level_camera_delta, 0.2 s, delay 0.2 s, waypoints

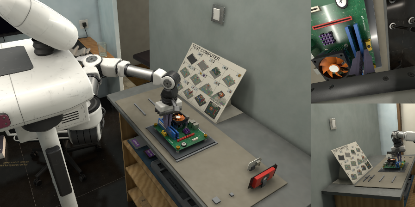R 48 744 959, -5 100 -3, -86 -6 -51, 6. Base. Camera 827, 0 55 84, 100 0 0

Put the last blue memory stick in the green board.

R498498500501500495494 B500500500
